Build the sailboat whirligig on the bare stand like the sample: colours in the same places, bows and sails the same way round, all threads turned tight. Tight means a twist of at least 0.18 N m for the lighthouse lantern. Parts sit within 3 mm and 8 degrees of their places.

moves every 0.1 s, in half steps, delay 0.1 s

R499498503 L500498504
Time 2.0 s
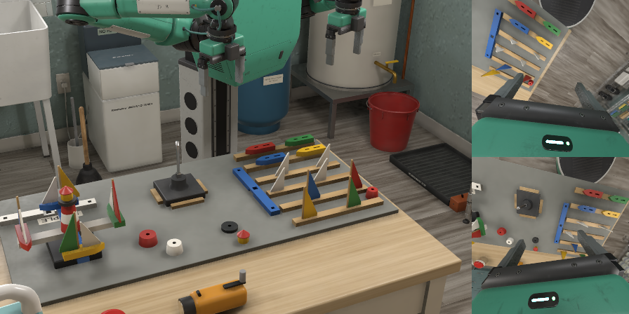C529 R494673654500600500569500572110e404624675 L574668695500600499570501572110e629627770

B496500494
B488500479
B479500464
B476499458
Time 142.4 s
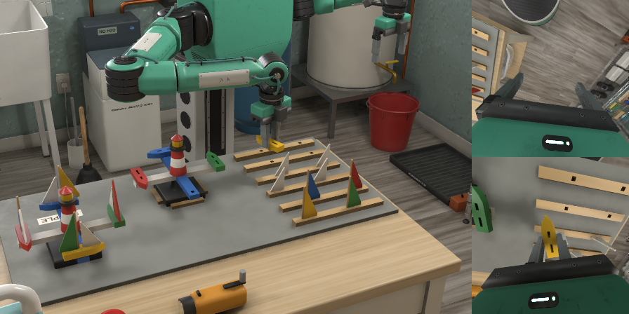C529 R525720668501600500575500566025e432666653 L618688752500600500578500563110e652651837

R437496443500568500500
R438498445500568500500
R438498445500568500500
R437498443500568500500
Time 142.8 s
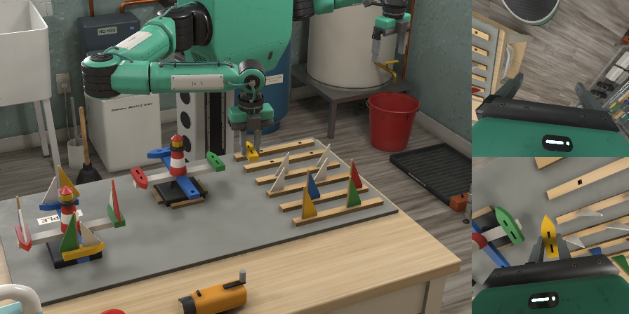C529 R513720657501600500597499526025e418666658 L618688752500600500578500563110e652651837

R437498443500568500500
R438498445499568503500
R438498445499568503500
R437498443500568500500e463496520
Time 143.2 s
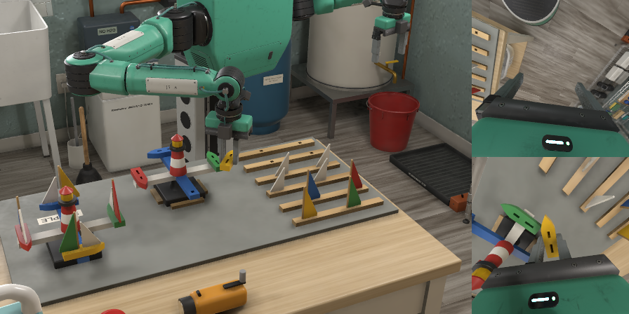C529 R498720642501600500595500468025e407667663 L618688752500600500578500563110e652651837

R438498445500568500500e465496519
R439500447498566501500e472498515
R444502451498560501500e478502514
R453502460500550500500e483502511
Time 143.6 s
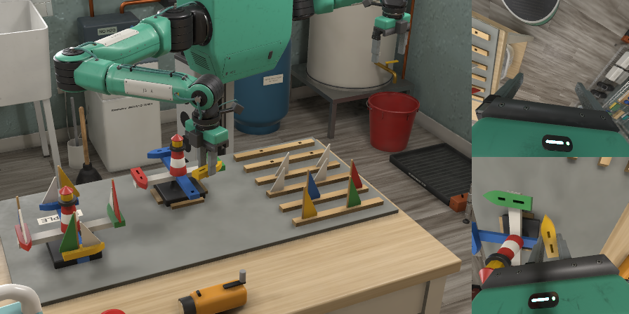C529 R485720630500600500566500425025e399666668 L618688752500600500578500563110e652650837

R469508473500534500500e491502505
R483512486498518501500e498500501
R493508495498508501500
hold
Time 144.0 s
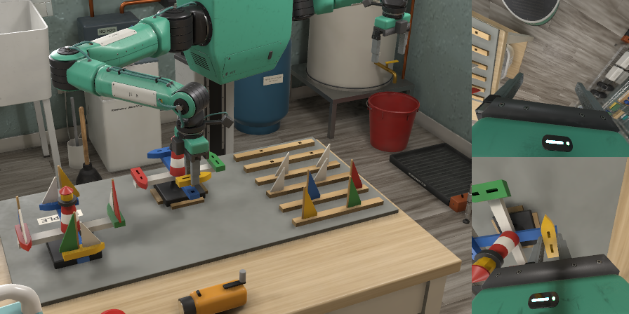C529 R477722623500600500543500410025e396667670 L618688752500600500578500563110e652650837

hold
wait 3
R502496504
R503496505
hold
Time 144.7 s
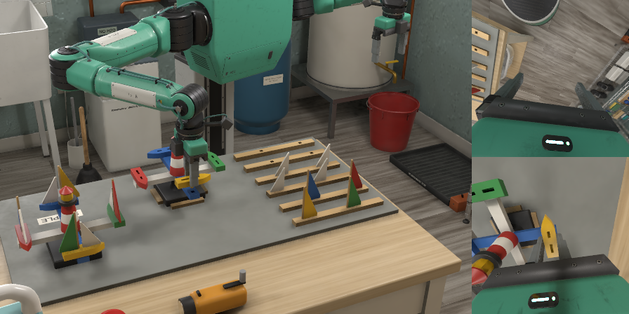C529 R477722623500600500542500409025e396667670 L618688752500600500578500563110e652650837

R499498503
hold
hold
R501502502
R503506501499500498500
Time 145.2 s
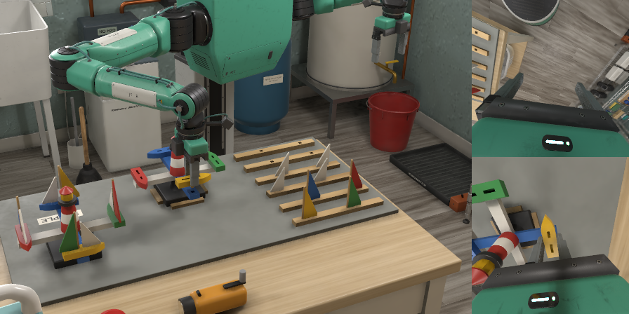C529 R477722623500600500542500409025e396667670 L618688752500600500578500563110e652650837

R501510502
R499512503
R499514503
R499512503
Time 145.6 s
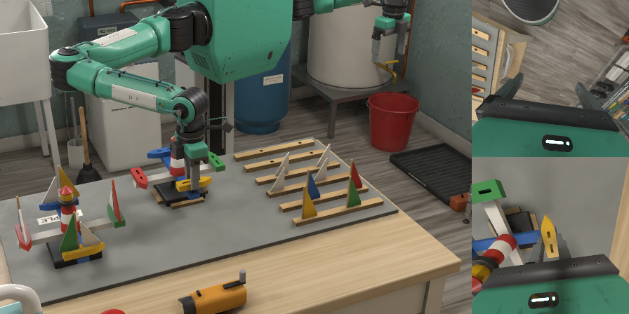C529 R478725623501600500542499409025e396667670 L618688752500600500578500563110e652650837

R501506502
R499502503
hold
hold
R499502503
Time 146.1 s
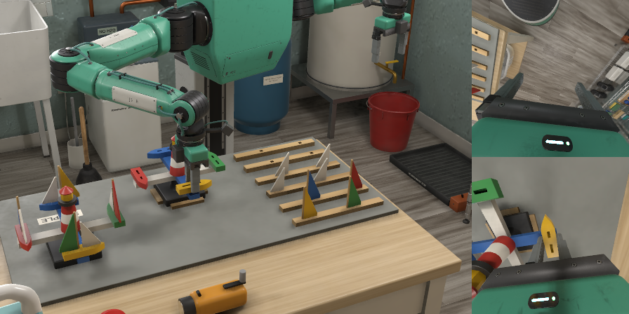C529 R478727623501600500542499409025e396667670 L618688752500600500578500563110e652650837

R499508503
R499508503
R499502503500500500512
R499500503
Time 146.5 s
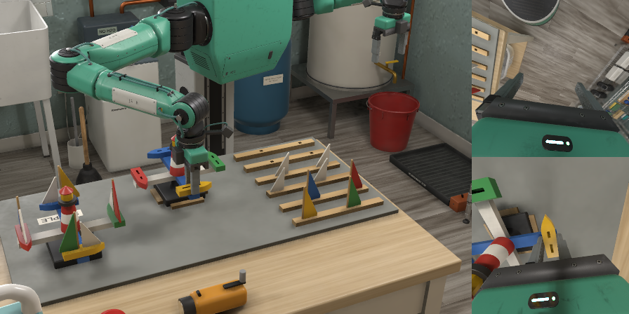C529 R478728623501600500542499409025e396668670 L618688752500600500578500563110e652650837

hold
hold
R501494502
R501478502
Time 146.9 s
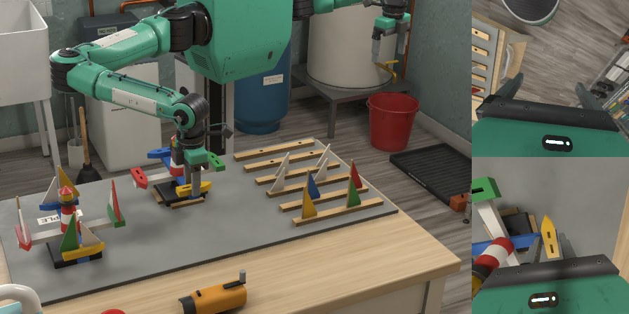C529 R477729623501600500542499409037e396668670 L618688752500600500578500563110e652650837

R504462503
R518450504
R541448505500500500491
R574464505
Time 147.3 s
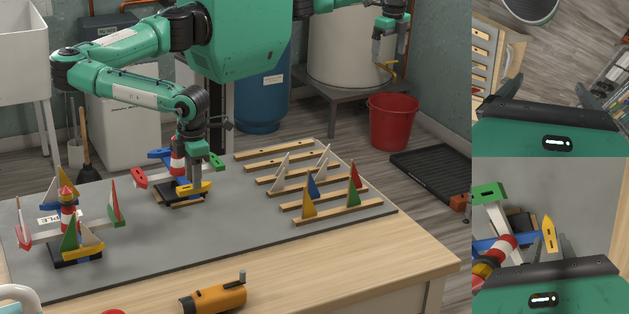C529 R479722623501600500542499409037e397667669 L618688752500600500578500563110e652650837

R598482508e579492452 Le500500496
R610490508e586494453
R610490508500500500500e592496456
R608492509e597498460
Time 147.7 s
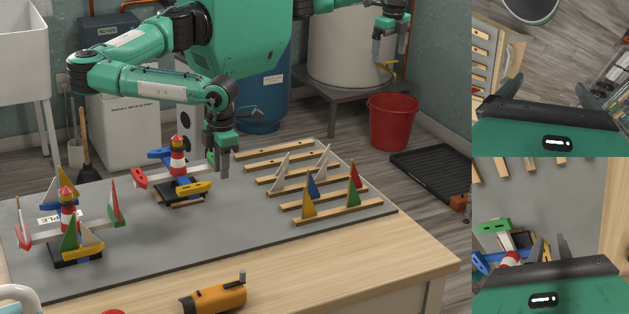C529 R498717624501600500542500409028e412665660 L618688752500600500578500563110e652650837

R608492509e600494466
R608492509
R609490507
R607490508
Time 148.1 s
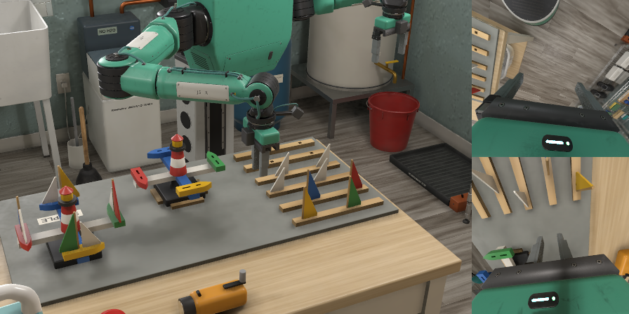C529 R522715625501600500542500409028e432664653 L618688752500600500578500563110e652651837

R605492509
R596494509
R582496508e584494499
R553496505
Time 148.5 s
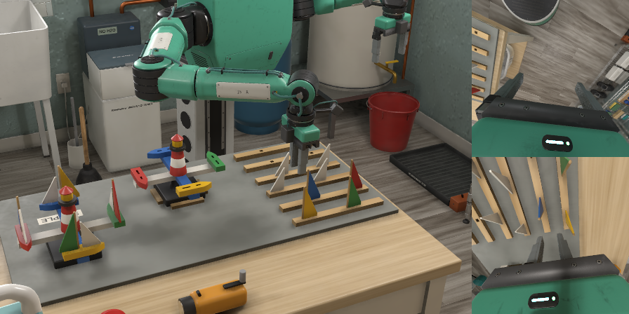C529 R543714627501600501542500409028e454664650 L618688752500600500578500563110e652651837

R531496503
R533498502
R549498503
R576500506498500501500
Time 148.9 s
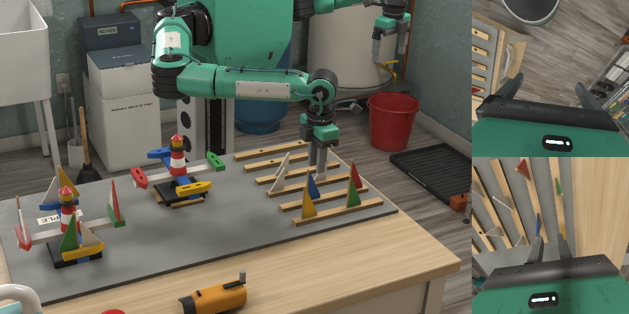C529 R555714627501600500542500409028e464663650 L618688752500600500578500563110e652650837

R595504507
R589522508
R566542507e576516522
R533550502
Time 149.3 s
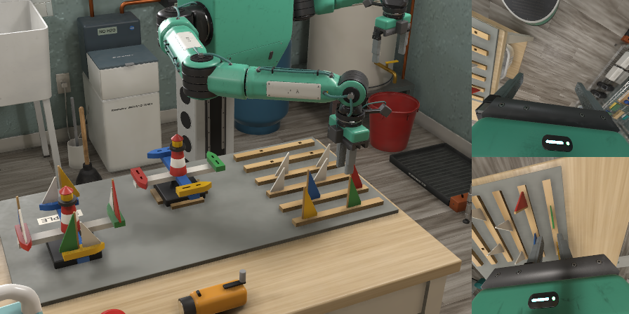C529 R572715628500600500542500409028e484665654 L618688752500600500578500563110e652650837

R509544500
R498526501
hold
hold
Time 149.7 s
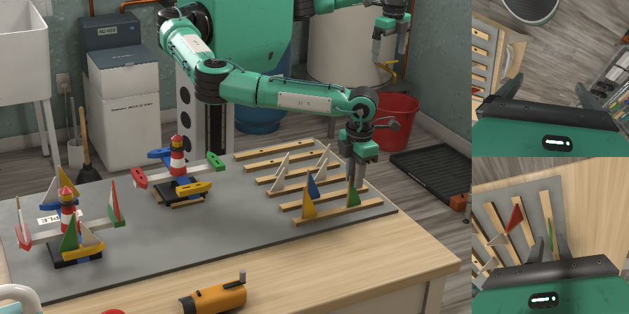C529 R579725629500600500542500409028e489668656 L618688752500600500578500563110e652651837

hold
hold
R495498498
hold
hold
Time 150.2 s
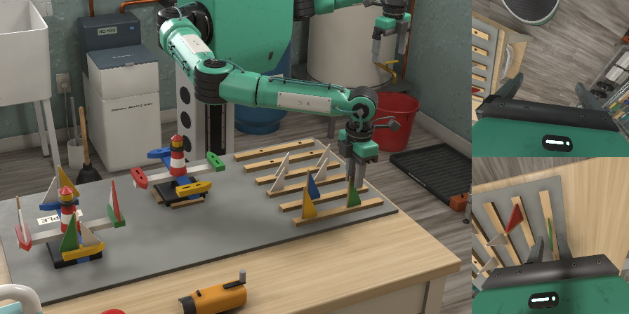C529 R579725629500600500542500409028e488668655 L618688752500600500578500563110e652651837

hold
R498512501
R498524501502498499500
R498536501
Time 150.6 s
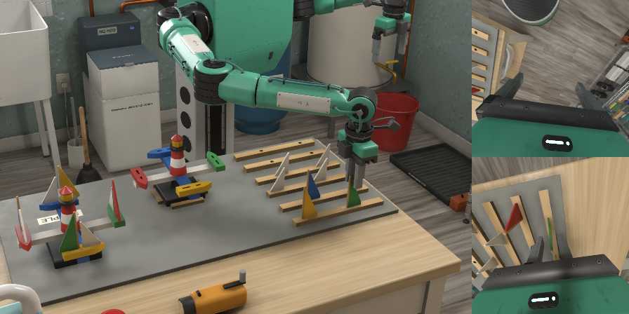C529 R579725628500600500542500409028e488669655 L618688752500600500578500563110e652651837

R496540502
R496534502
R496526502
R498514501
